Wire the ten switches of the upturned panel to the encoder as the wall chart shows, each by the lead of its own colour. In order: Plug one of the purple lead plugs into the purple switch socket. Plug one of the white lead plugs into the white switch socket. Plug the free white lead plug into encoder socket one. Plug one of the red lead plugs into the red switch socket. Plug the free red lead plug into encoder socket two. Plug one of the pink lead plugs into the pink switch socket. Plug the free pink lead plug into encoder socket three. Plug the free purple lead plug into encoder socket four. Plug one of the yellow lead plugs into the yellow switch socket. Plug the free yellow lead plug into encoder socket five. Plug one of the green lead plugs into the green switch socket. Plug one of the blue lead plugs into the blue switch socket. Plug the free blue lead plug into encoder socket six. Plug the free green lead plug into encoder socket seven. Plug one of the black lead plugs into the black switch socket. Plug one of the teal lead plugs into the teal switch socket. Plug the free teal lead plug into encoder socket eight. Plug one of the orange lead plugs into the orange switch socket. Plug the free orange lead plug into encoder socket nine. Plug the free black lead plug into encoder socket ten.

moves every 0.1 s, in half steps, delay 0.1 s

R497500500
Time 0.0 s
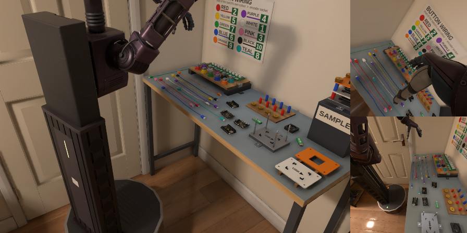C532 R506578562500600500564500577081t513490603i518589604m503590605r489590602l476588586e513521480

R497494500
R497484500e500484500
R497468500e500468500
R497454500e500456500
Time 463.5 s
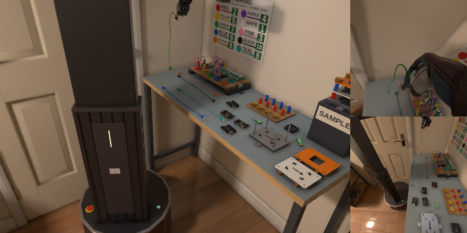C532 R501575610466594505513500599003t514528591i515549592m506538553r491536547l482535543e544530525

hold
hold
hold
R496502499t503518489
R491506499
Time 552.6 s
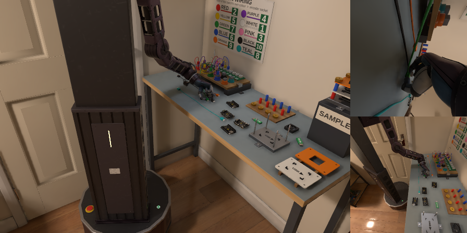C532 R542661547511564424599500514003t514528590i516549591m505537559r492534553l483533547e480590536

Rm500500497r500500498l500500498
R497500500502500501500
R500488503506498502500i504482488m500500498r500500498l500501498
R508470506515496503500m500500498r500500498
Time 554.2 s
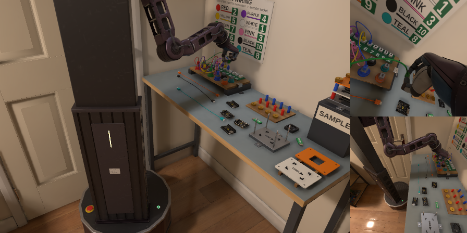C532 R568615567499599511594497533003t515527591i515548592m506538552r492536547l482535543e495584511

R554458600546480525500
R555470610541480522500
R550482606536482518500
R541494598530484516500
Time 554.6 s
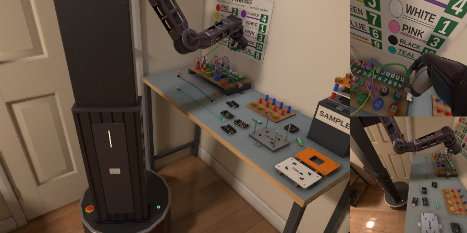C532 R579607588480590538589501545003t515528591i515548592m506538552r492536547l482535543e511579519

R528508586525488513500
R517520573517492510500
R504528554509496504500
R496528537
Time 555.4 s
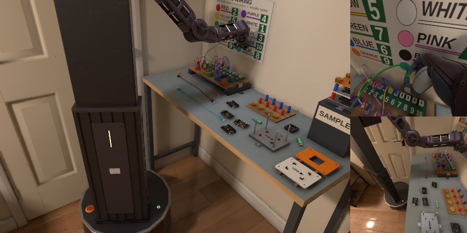C532 R584612608468581550585501553002t515528591i515548592m506538552r491536547l482535543e521572538

hold
R496502499t501509496
R496512499e499512504
R497526500e501528506
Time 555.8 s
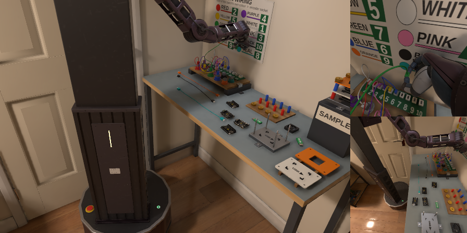C532 R584612608468581550585501553002t515528591i517548592m506538552r491536546l481536542e521572538

R497542500e502540504
R499552502e502542504
R497554500e501542506
R497544500e502542504
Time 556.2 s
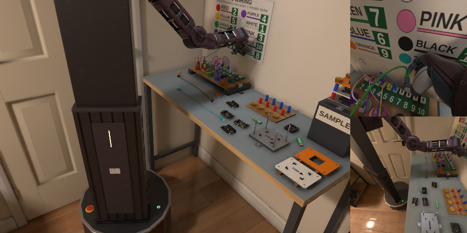C532 R584622608468581550585501552002t514528591i517548592m506538552r491536546l481536542e521580539

R497542500e502542501
R498540499e503542502
R498544499e503542502
R497542500e502542501
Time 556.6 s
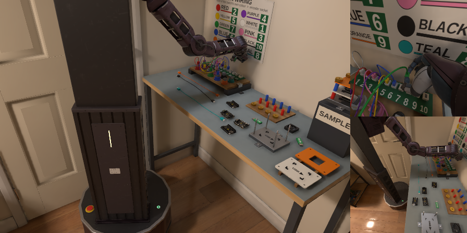C532 R584631608468581550585501552003t514528591i517548593m506538552r491536546l481536542e521588539

R497544500e502542501
R497540500e502542501
R497536500e503542500
R497524500t503509495i500491494l500499501e502538497
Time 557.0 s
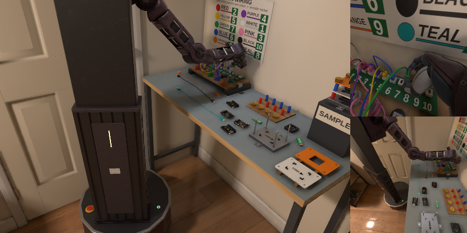C532 R584640608468581550585501552003t514528591i517548593m506538552r491536546l481536542e521597539

R498510499e503520500
hold
hold
hold
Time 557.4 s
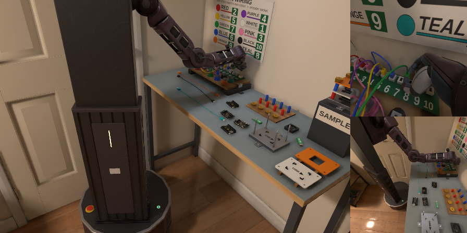C532 R584642608468581550585501553003t516527591i515548592m506538552r491536546l481535543e521602538

hold
R496506502507496497500
R494510505513492495500
R492508511515490496500
R490504517510492497500
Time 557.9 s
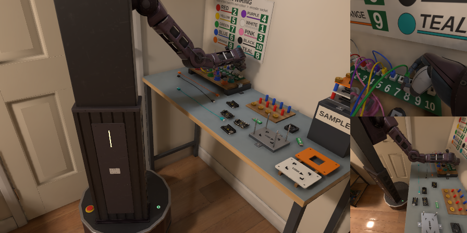C532 R583643608468579553584497555003t516527590i515548592m506538552r491536546l481535543e520603539

R493500517506496499500
R494502513
R495498507
hold
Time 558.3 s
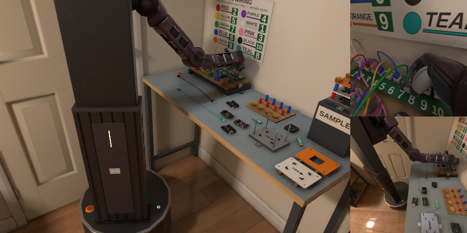C532 R582644612467576555582494557003t516527590i515548592m506538552r491536546l481535543e520602541

hold
Rt500510496i502492496
hold
R497498500501500496500
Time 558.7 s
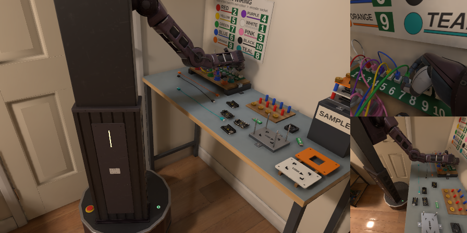C532 R582644612467576555582494557003t516527590i515548592m506538552r491536546l481535543e520602541

R497498498501502491500
R497500498501504491500
R498504499
R497506500500500497500
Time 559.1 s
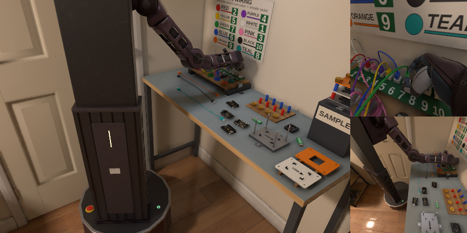C532 R582644612471577556582490556003t515527591i517548592m506538552r491536546l481535543e519604540

R499506502501496498500
R499506502498492499500t501511495i500489493
R499508502496490499500t501513494i501487492
R498506503494488498500t502515493i500486491
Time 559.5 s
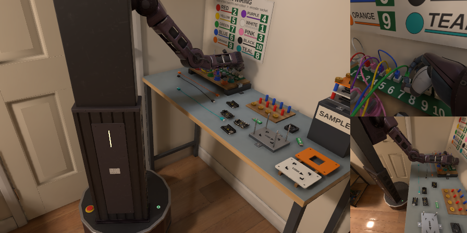C532 R582644611471578556581489558003t516527590i519548592m506538552r491536546l481535543e519603541

R498506503495488497500t502517491i497485489
R496508502495492497500t503518490i501483488
R494510501t503519489
R494510501496502499500
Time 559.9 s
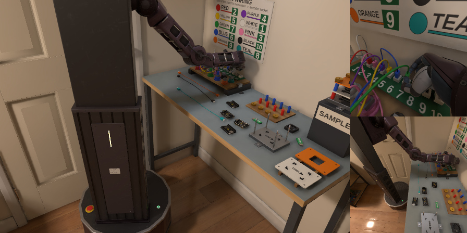C532 R582644612469580552576489564003t516527591i516548592m506538552r491536546l481535543e522601542

Ri503482488
hold
hold
R497504500
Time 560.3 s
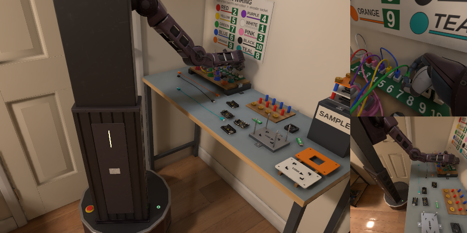C532 R582644612470581551577489563003t516527590i516548592m506538552r491536546l481535543e521601542

R497500500500500500500
R497498500
R497496500
Rt502517491i503484489
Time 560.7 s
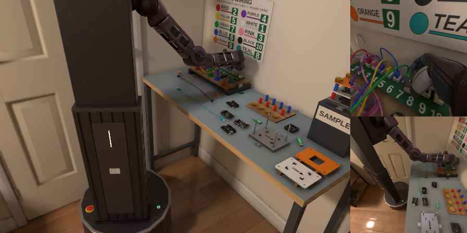C532 R582644612470581551577489563003t516527591i516548592m506538552r491536546l481535543e521602542

R496496499t501513494i502488493l501501500
Rt501509496i502491495
hold
Ri501491494
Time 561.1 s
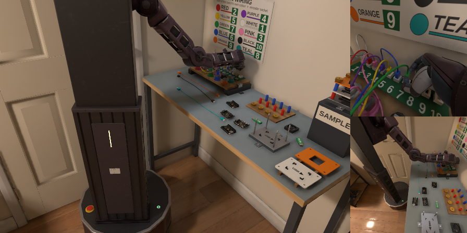C532 R582644612470581551577489563003t516527591i516548593m506538552r491536546l481535543e521602541

hold
hold
hold
R497498498500516500500
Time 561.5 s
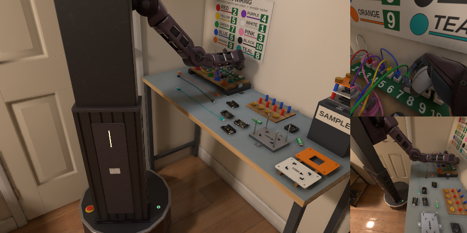C532 R582644612470581551577489563003t516527591i515548592m506538552r491536546l482536543e521602541

R496498495500530503500
R495498494500528503500
R495498497500518503500
R496498499500510500500
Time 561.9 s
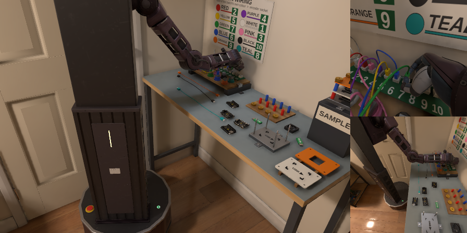C532 R582644611476580555585490551003t516527591i515548592m506538552r491536546l482536543e517605539

hold
hold
hold
R499500502494488501500
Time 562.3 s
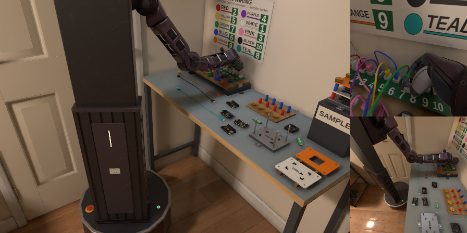C532 R582644611479580556587490548003t516527591i515548592m506538552r491536546l482536543e515607539

R499500502490480503500
R500500503490480503500t500511495i502490495
R499500502493488503500t500510495i502491495
R497500500496494499500
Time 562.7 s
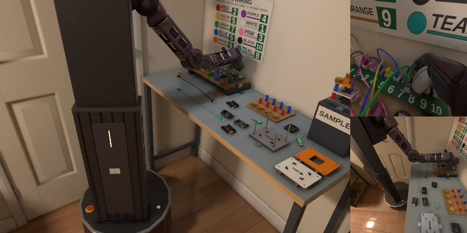C532 R582644611472582550582494556003t516527591i515548592m506538552r491536546l482536543e519603540

R498498499498498499500
hold
hold
hold
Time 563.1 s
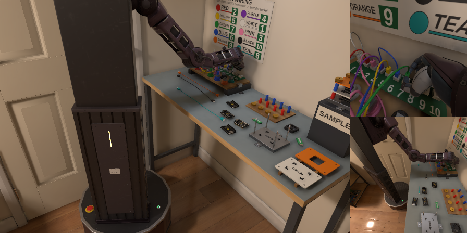C532 R582644611471583547581495559003t516527591i516548592m506538552r491536546l482536543e520602540

R496500499499506502500
R496500499499510504500
R496502499499510504500
R497504500
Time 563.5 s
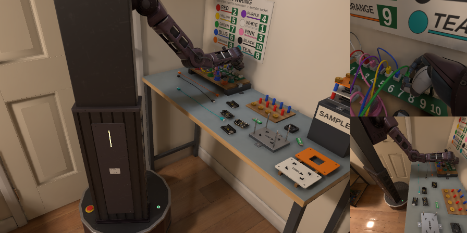C532 R582644611471583548583496556003t516527591i516548592m506538552r491536546l482536543e520603540

R497506500499498502500
R497506500500494500500t500510495i501490494
R499506502498490499500t500512494i501488493
R497508500497488498500t500514493i502487492
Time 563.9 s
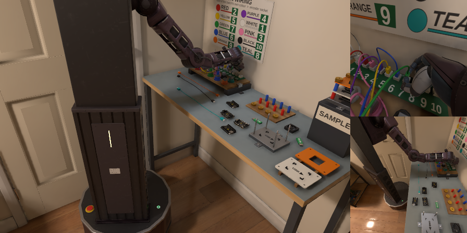C532 R582644611470582548583497556003t516527591i516549592m506538552r491536546l482536543e520603540

R497508500495488497500t501516492i503485491
R496508502495490497500t501517491i500484489
R496508502494494498500t502519489i502482487
R496508502494500498500
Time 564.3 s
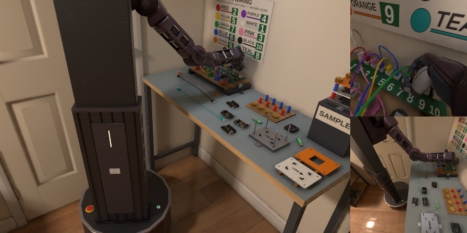C532 R582645611469584544579497562003t515527590i516549592m506538552r491536546l482536543e522601541

hold
R496508499
hold
hold
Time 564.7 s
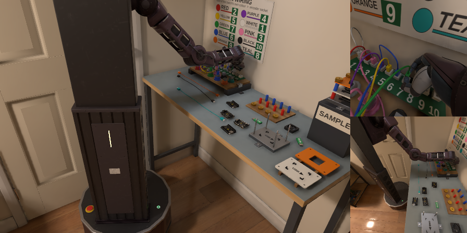C532 R582645611470585542579497562003t516527590i516549592m506538552r491536546l482536543e522601541

R496510499499504502500t503524484i505478482l500499500
R496510499497506500500t503525483i505477481
R494510501489504495500
R493510503483500490500
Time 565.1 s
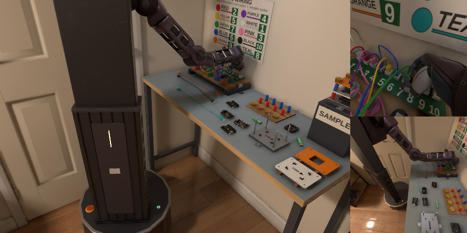C532 R582645611471585543580497560003t516528591i516549592m506538552r491536546l481535543e522601541

R495510504483494490500
R496510502489492495500
R496510499503496502500
R498512496515502510500
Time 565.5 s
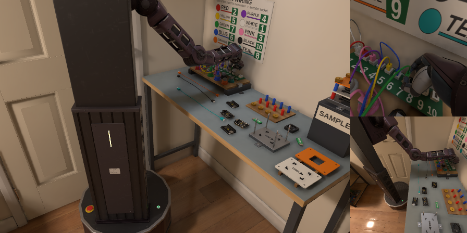C532 R582645611475591534579498562003t516528591i516549592m506538552r491536546l481535543e522601541

R498512496518510513500
R498512496513514509500
R496512499503510502500
R494510501492502497500
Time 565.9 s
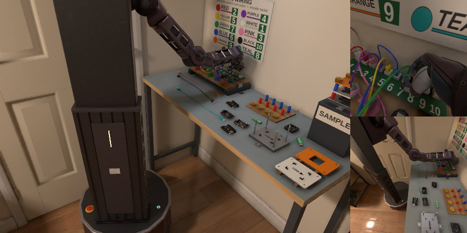C532 R582645611472585545582497557003t516528591i516549592m506538552r491536546l481535543e521602541

hold
hold
hold
R496510499497496500500
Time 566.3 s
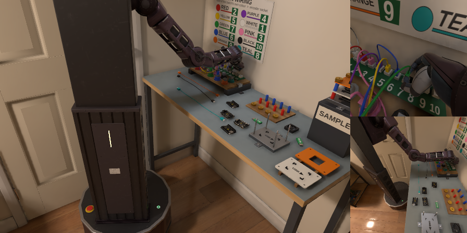C532 R582645611473586543583497556003t516528591i516549592m506538552r491536546l481535543e520602540

R494510501496494499500
R495510504489492495500
R495510504483490490500
R495510504483488490500
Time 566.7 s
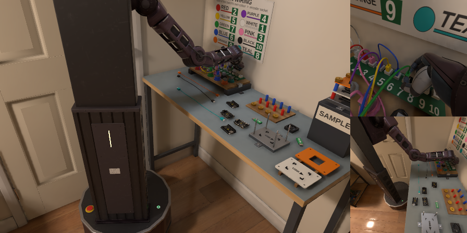C532 R582645611473588540581498559003t516528591i516549592m506538552r491536546l481535543e521602541

R496512502487490494500
R497512500500494503500
R497514498514502512500
R498514496518510513500
